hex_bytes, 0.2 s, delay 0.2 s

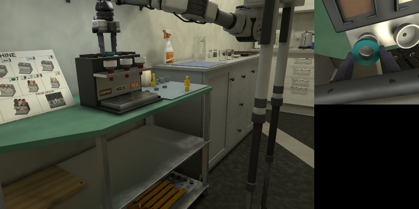R -206 44 1007, 1 100 0, 63 0 78, 51. Base. Camera 1103, -1 27 96, 100 3 0

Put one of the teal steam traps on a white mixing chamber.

7F18118A680380E800A12800800800
